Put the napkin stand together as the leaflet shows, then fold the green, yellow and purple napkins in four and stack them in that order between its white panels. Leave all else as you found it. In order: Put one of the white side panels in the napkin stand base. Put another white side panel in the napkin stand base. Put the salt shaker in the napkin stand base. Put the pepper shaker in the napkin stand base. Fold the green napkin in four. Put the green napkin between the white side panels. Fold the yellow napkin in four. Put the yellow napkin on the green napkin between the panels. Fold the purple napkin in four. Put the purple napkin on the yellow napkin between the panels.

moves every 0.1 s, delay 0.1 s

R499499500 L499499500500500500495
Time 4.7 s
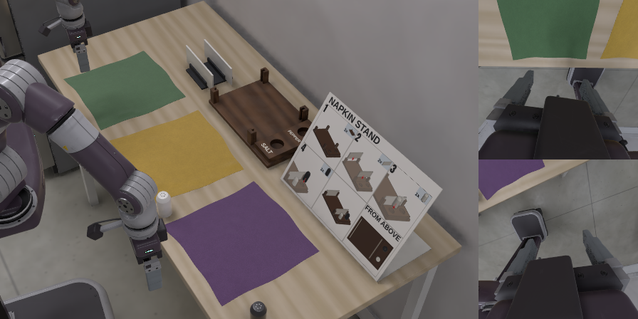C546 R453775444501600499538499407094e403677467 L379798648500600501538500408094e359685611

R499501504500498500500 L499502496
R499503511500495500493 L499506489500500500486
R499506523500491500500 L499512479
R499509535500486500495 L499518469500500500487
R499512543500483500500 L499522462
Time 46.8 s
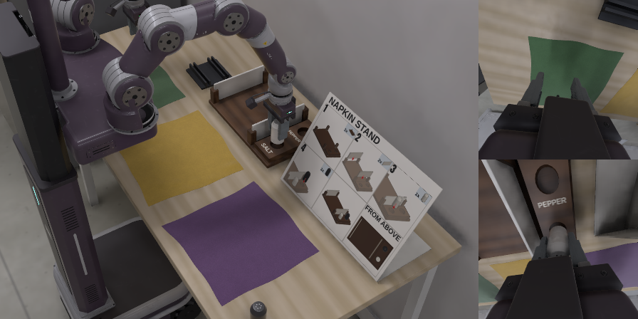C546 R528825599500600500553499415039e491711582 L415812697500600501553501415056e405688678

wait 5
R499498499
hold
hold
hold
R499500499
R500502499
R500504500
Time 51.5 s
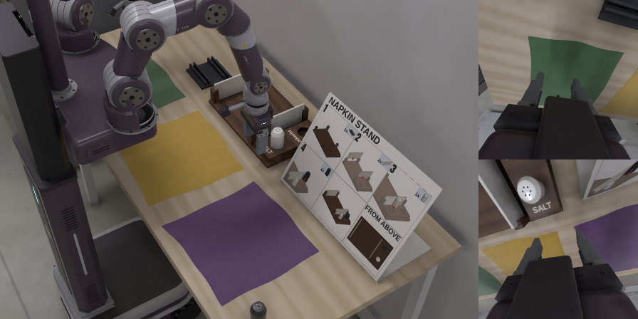C546 R510819576500600501541501409069e483698567 L415812697500600500553500415056e405689678

R498500446499507500500
R499500446499507500500
R500500446499507500500
R500500446499507500500
R500500445499507500500
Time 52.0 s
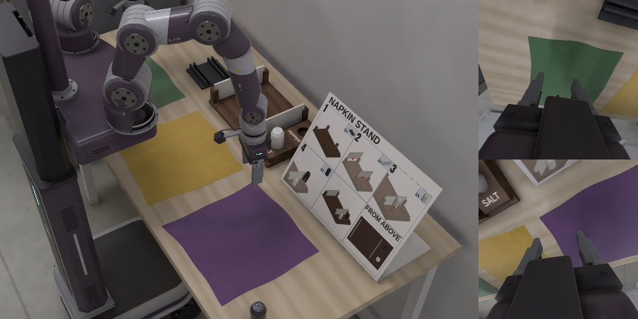C546 R509820551500600501530501405069e483698552 L415812697500600500553500415056e405689678

R500499445499507500500
R499499445499507500500
R500500445499507500500
R500500445499507500500
R499500446499507500500
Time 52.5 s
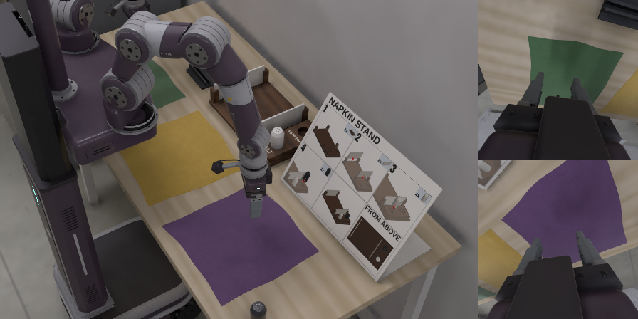C546 R509819522501600501517501402069e481700533 L415812697500600500553501415056e405689678

R500500445499507500500
R500500445498507500500
R500499445498507500500
R499499446499507500500
R499500445499507500500
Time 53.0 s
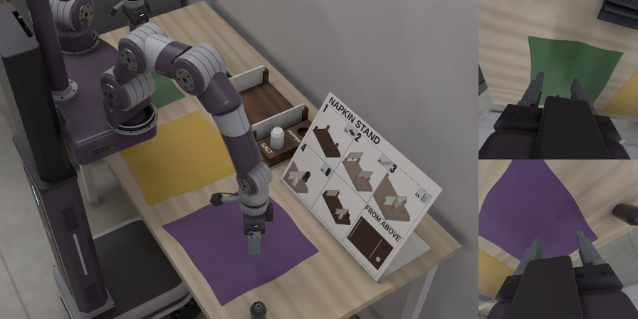C546 R509819490500600501503501400069e478706514 L415812697500600501553501415056e405689678

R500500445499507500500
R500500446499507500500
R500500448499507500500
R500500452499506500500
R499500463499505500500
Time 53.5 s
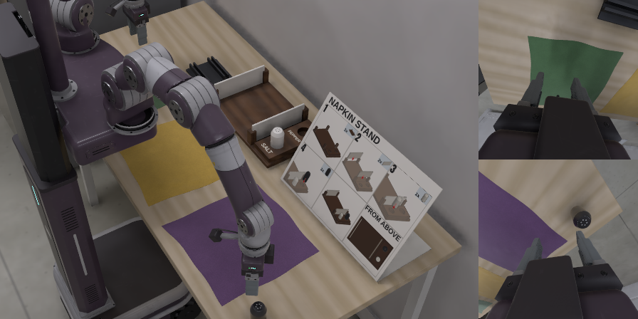C546 R509820462500600501490501400069e476718500 L415812697500600501553501415056e405689678

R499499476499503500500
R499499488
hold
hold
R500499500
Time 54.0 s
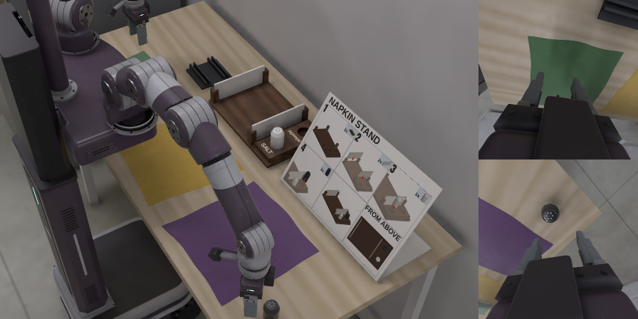C546 R508820453500600501487501401069e475721497 L415812697500600501553501415056e405689678

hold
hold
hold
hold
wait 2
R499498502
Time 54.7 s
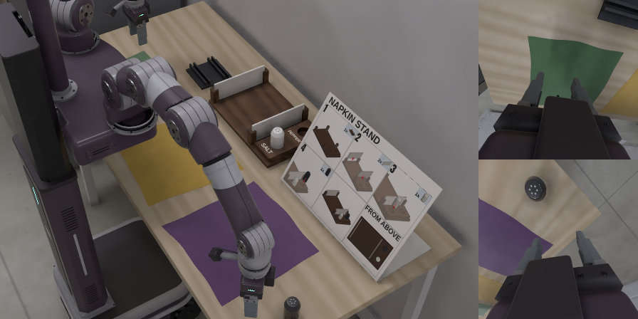C546 R508820453500600500487500401069e475721497 L415812697500600501553501415056e405689678

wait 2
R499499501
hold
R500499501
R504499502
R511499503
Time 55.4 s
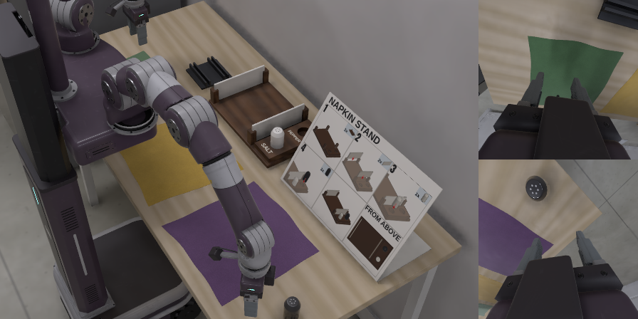C546 R508820453500600500487500401069e475721497 L415812697500600501553501415056e405689678

R521499504
R529499505499499500500
R533499506
R532499506500499499500
R524499505e513511502 Le500500499
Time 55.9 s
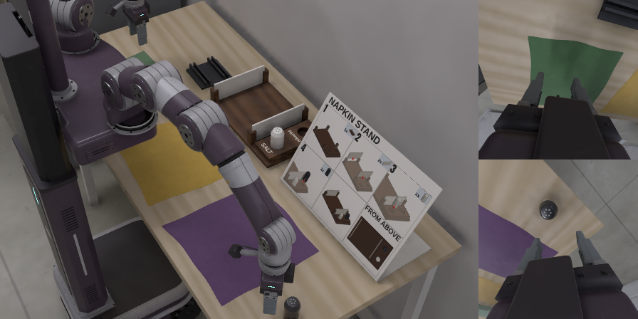C546 R521820455499600500488500401069e482727499 L415812697500600501553501415056e405689678

R515499503e510503500 Le500500498
R506499502
hold
hold
hold
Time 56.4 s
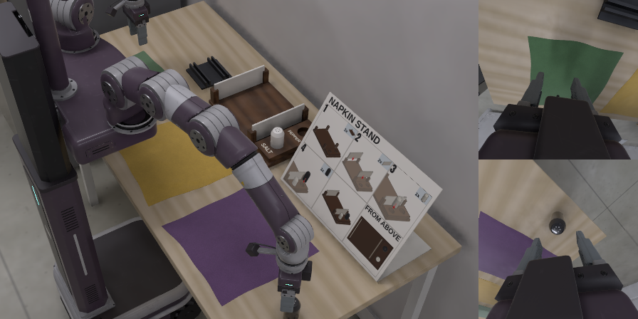C546 R529820456500600500488500401069e486729500 L415812697500600501553501415056e405689678

hold
R503505500500500500497
R506511499500500500492
R507520499
R505527501
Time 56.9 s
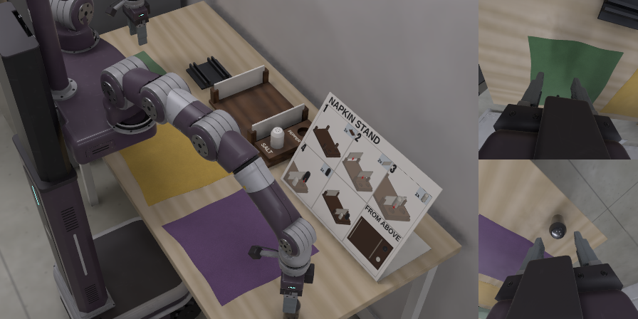C546 R531823456500600500488500401061e487733499 L415812697500600501553501415056e405689678

R503529501
R500527500
R499520500
R499513500
R499505500
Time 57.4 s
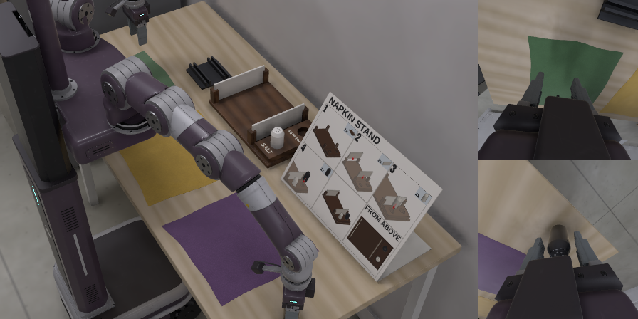C546 R532837456500600500488500401061e488747499 L415812697500600501553501415056e405689678

hold
hold
R499499501499500500460
R499499501499500500460
R499499501500500500460
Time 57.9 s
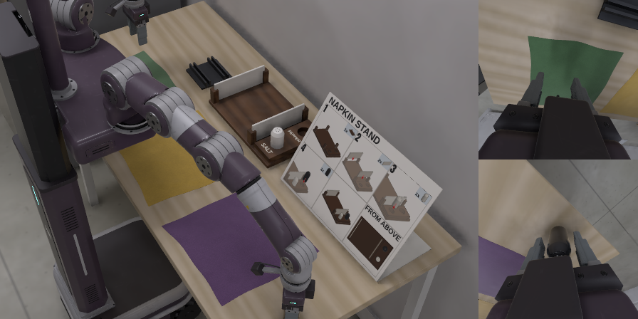C546 R532838456500600499488499401044e488748499 L415812697500600501553501415056e405689678

R499499500500500500490
R499499500500500500490
R499499501500500500490
hold
hold
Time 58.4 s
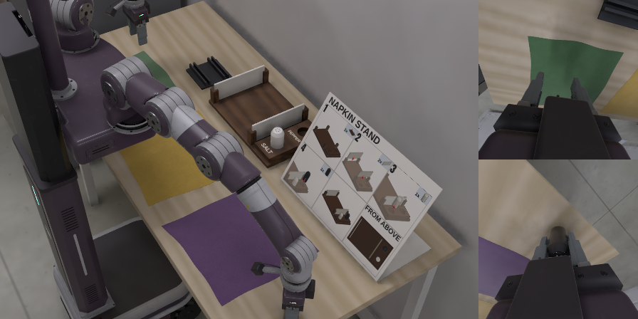C546 R532838456500600499488499401039e488748499 L415812697500600501553501415056e405689678

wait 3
R499491500
R499481500
R499466502
R499465503
R499479502
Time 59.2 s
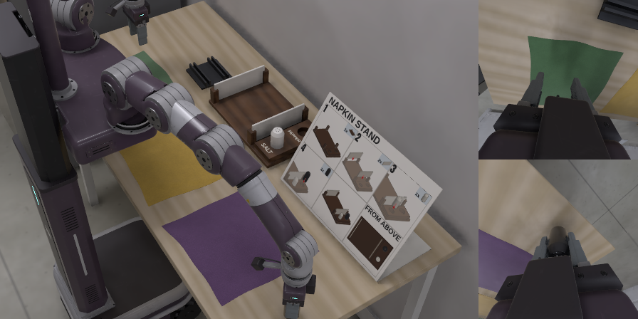C546 R532829456500600499488499401039e488737500 L415812697500600501553501415056e405689678

R499494501
hold
hold
R497497509500499500500
R495495519500498499500
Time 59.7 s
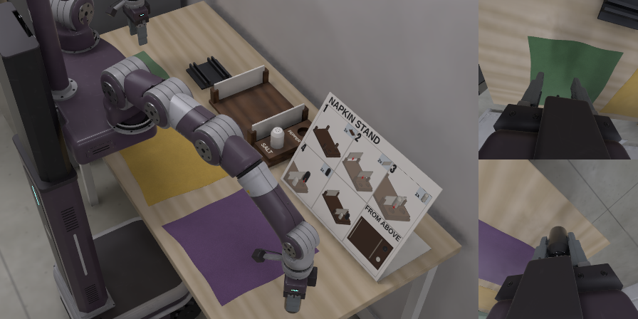C546 R532826456500600500488500401039e488737500 L415812697500600501553501415056e405689678

R493493531500496499500
R490493543500495500500
R489492550500495501500
R489491553501494501500
R489492553501494501500
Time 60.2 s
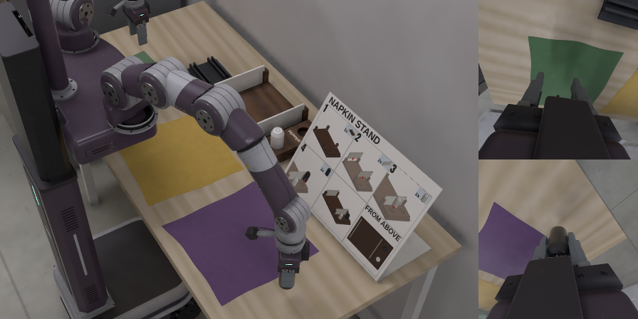C546 R529824475501600499495499400039e489719508 L415812697500600501553501415056e405689678

R488492553501494500500
R488492553501494500500
R489492553501494501500
R489492553501494501500
R489492553501494500500
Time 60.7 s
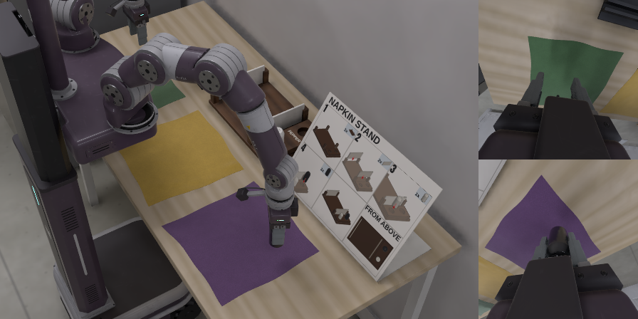C546 R523820506500600499508499400039e490703526 L415812697500600501553501415056e405689678

R489492553501494500500
R489492553501494501500
R489492553501494501500
R489493553501494500500
R489493553501494500500
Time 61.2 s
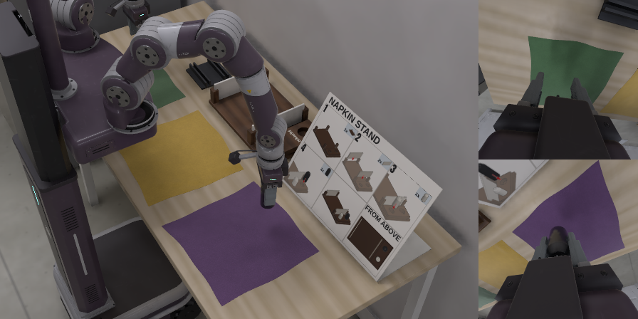C546 R518817535500600499519499402039e489696544 L415812697500600501553501415056e405689678

R489493553501494500500
R489493552501494500500
R489493552501494500500
R490492553501494500500
R491493553501494501500
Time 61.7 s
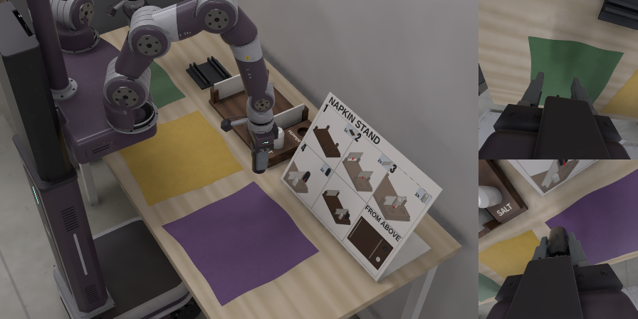C546 R513813563501600499529499404039e485691563 L415812697500600501553501415056e405689678

R496494551501494501500
R504495547501494500500
R518496542502494500500
R531497537502494500500
R540499534501494500500
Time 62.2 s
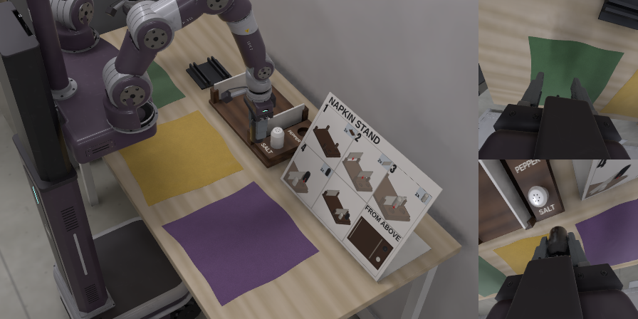C546 R514811587500600499539499408039e484692575 L415812697500600501553501415056e405689678

R544500532501494500500
R546500532501494499500
R545499531501494499500
R541500529500495499500
R537502526501495499500
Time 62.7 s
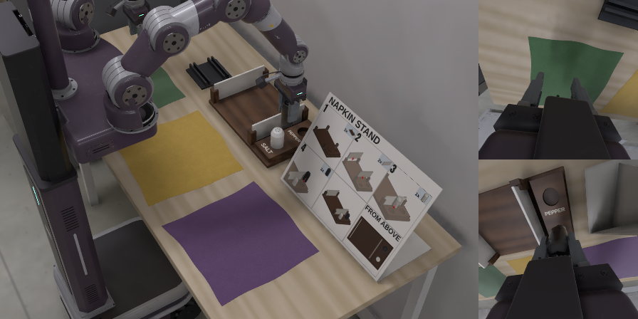C546 R539811606499600500550500413039e495708585 L415812697500600501553501415056e405689678

R527508518501496499500
R516514510
R507522504
R502527501
R500524499
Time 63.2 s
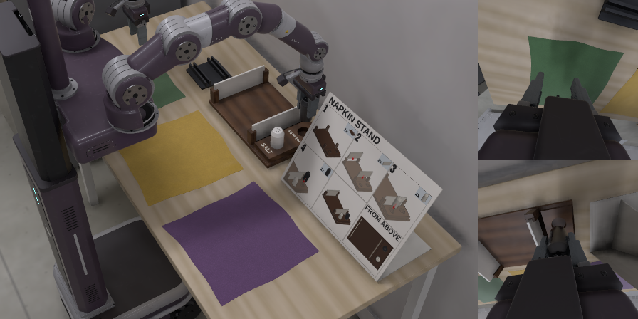C546 R549817612500600500553500415039e499719588 L415812697500600501553501415056e405689678

R499516499
R499507499
hold
hold
R500499500
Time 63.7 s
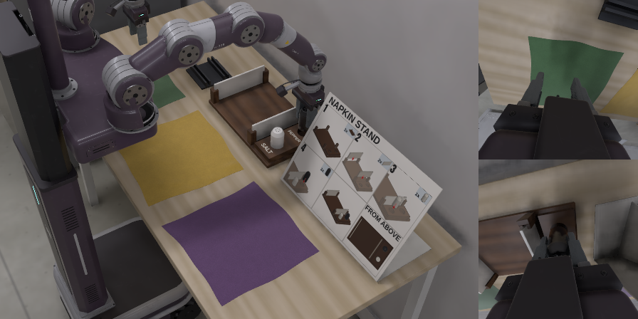C546 R549825612500600500553500415039e501725589 L415812697500600501553501415056e405689678

hold
hold
R499498499
hold
hold
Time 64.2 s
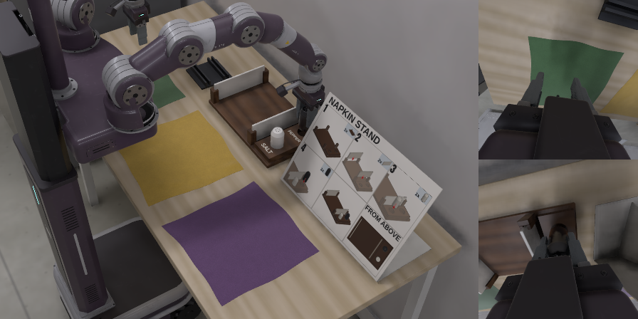C546 R550825613500600500553500415039e501725589 L415812697500600501553501415056e405689678

hold
hold
hold
R499499498
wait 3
R500500499
R499502499
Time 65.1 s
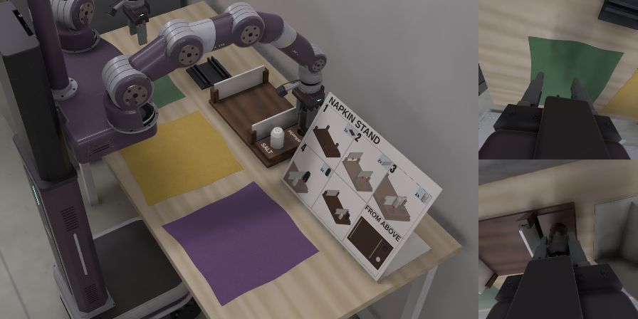C546 R550826612500600500553500415039e501725589 L415812697500600501553501415056e405689678

R499504498
R499504498
R499504498
R499504498
R499504499
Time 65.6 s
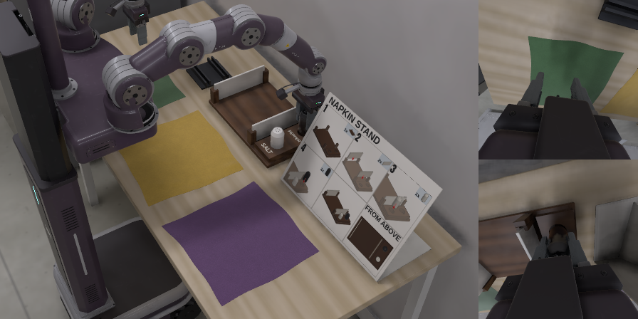C546 R549828612500600500553500415039e501726588 L415812697500600501553501415056e405689678

R499504499
R499504499
R499504499
R500504499
R500504500
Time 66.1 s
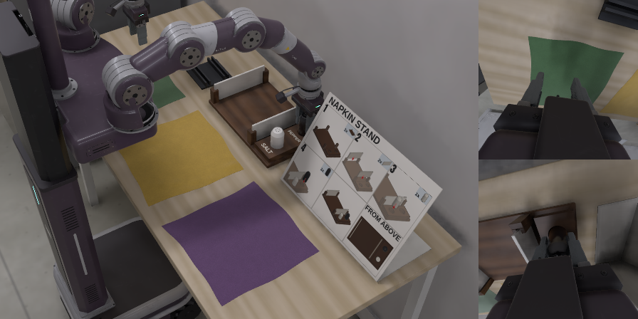C546 R549831612500600500553500415039e502729589 L415812697500600501553501415056e405689678

R499504499
R499504499
R499504499
R499504499
R499504499
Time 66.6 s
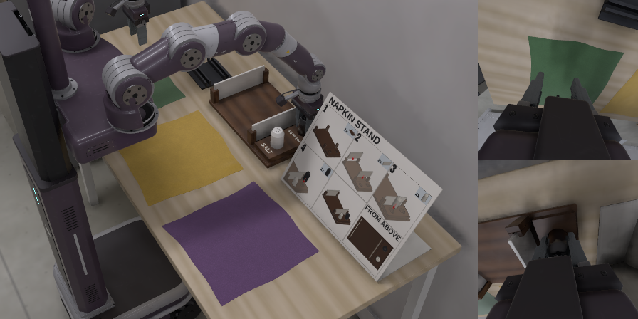C546 R549834612500600500553500415039e502731589 L415812697500600501553501415056e405689678

R499499499
hold
hold
hold
hold
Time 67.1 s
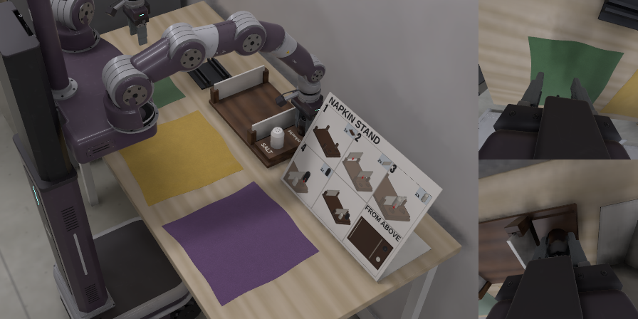C546 R549834612500600500553500415039e502731589 L415812697500600501553501415056e405689678

hold
R500498499500500500519
hold
R499497500
R499495500
R499486499
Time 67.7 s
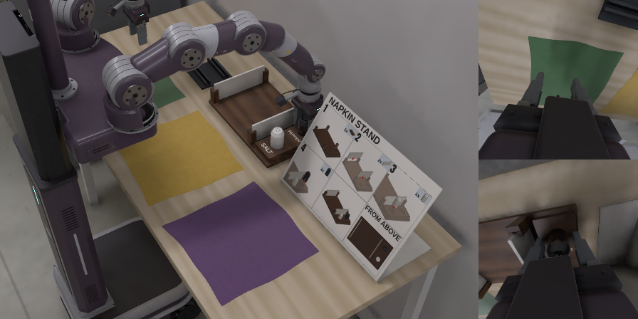C546 R549833612500600500553500415058e502731589 L415812697500600501553501415056e405689678

R499476499500499500500
R495468500500496500500
R488466502500492500497
R478473504500485500500 L501499498500503500500
R469484506500479501500 L505499497500507500497
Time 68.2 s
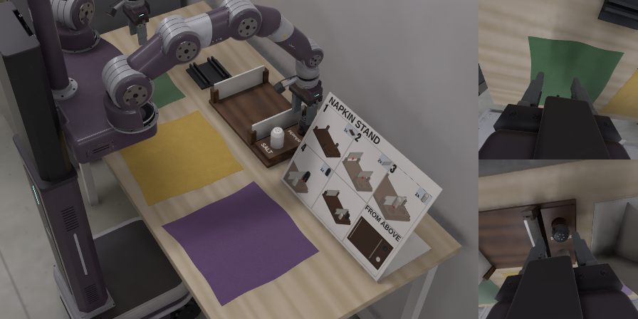C546 R545819613501600501564500423055e497716588 L415812697500600500552501414056e405689678

R464492507500474501500 L511500496500514500500
R461495508500472501495 L516500494500521500500
R460496508500472500500 L519499492500525499500
R460496508500472500497 L520499491500527499496
R460496507499471501500 L520500490500528499500
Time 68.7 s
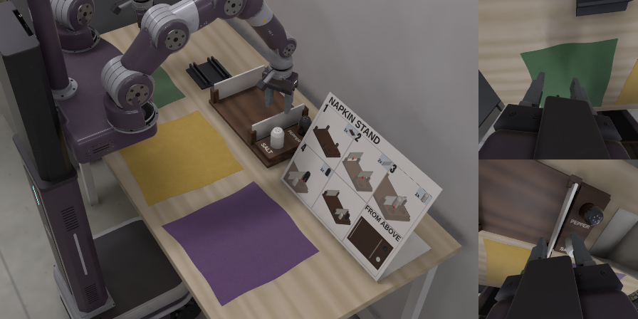C546 R525816617501600501593499463047e487705592 L424812694500600501515501401049e411689675

R460497507499471501500 L521500491500528500500
R460497508500472501500 L522500491500528500500
R461496508500472501495 L522500491499528499495
R460496508500472501500 L521499491499528499500
R460496508500472501500 L521499491500528499500
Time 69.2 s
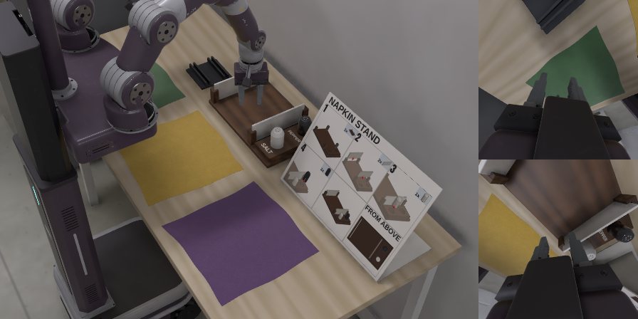C546 R506814622501600500599499510042e478699596 L435813690500600500468500405044e417690672

R461497507500472501500 L521500491500528499500
R465497507501474501497 L521500491500527499495
R473498505501481501500 L520500491499527500500
R483498503500488500500 L519499492500525500500
R491499501500494500500 L514499493500518499500
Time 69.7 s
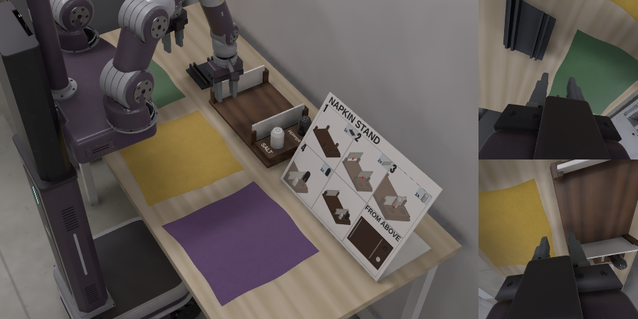C546 R488813626501600500585500553039e467694600 L447813685499600500422500437039e425692668

L509499495500511499500
L504499497500506500500
hold
hold
hold
hold
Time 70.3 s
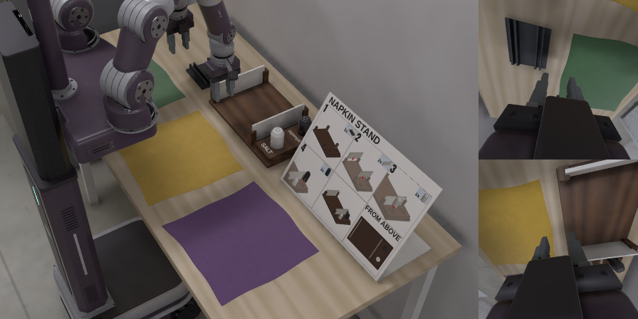C546 R487813626500600500584500554039e467694600 L450813684500600500416500446039e426692667

L499499500
hold
hold
hold
B498502500
B492507500
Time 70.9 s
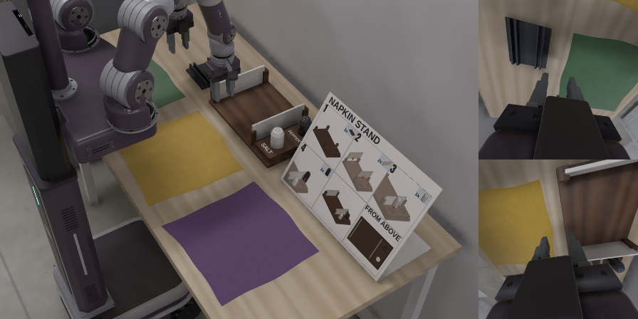C546 R487813626500600500584500554039e467694600 L450813684500600500416500446039e426692667

B483514500
B475521500
B467528501
B460533501
B455537501
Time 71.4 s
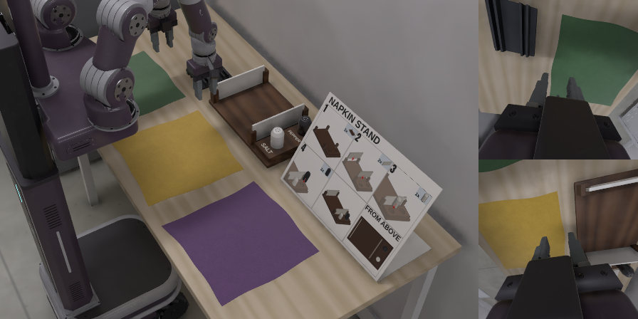C546 R468813629500600500584500554039e447694603 L430813687500600500416500446039e406692669

B452540501
B450542500
B449542500
B450541501
R500499499 B454539501
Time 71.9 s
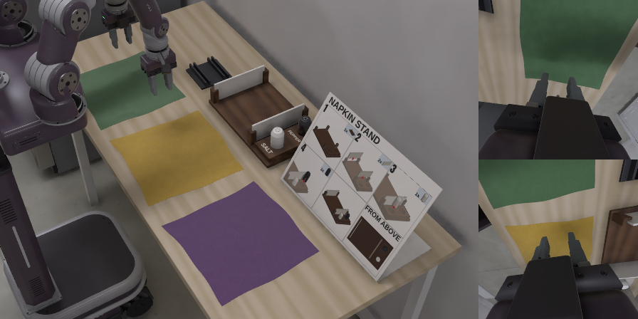C546 R433813634500600500584500554039e413694608 L395813692500600500416500446039e372692674

B459535501
B464530500
L502500499500500500500 B471524500
B480516500
B489509501
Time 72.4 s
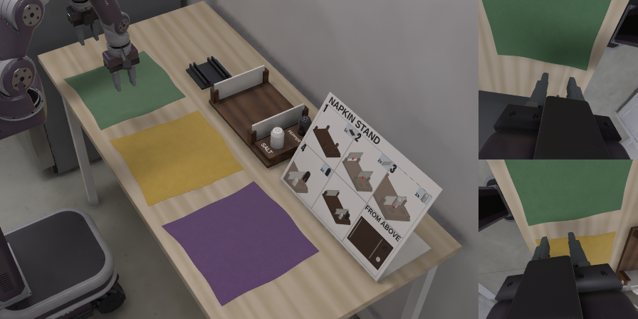C546 R410813637501600500584499554039e391694611 L372813695500600500416500445039e349692678

hold
hold
hold
hold
hold
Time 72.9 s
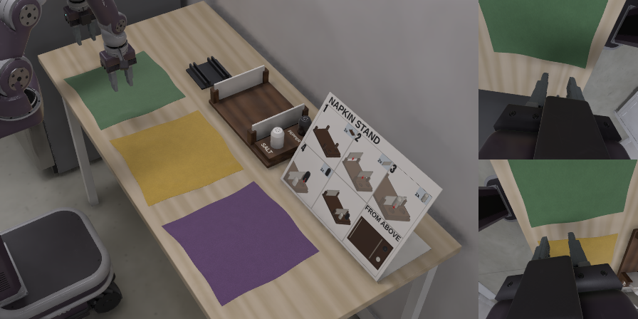C546 R410813637500600500584500555039e389694611 L372813695500600500416500445039e348692678

hold
L499499499
hold
hold
hold
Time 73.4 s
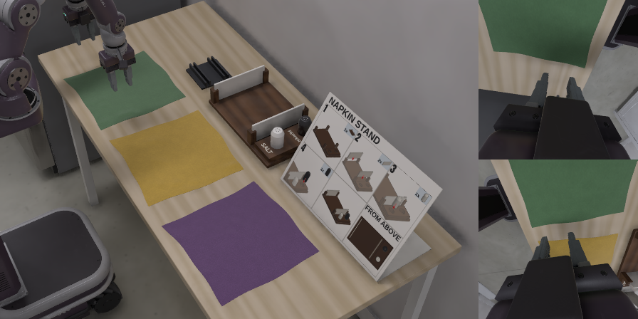C546 R409813637500600500584500555039e389694611 L371813695500600500416500445039e348692678

R502505500 L502505500
R506513502 L505513502501500500500
R512524505499500499500 L510524505501500501500
R516534506498500499500 L514533508501500501500
R518539507498499499500 L516539509502500501500
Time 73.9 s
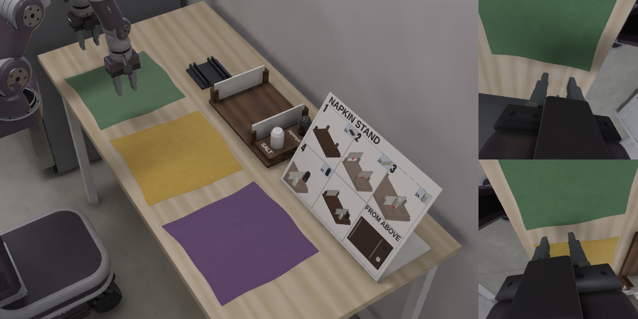C546 R414823639501600498584500554039e394704616 L376823697499600501416499445039e354701681

R518539507 L515540508
R514536505500500498500 L511536505502500500500
R509531503500500498500 L507530503
R503521501 L503521501
R501512500 L501513500
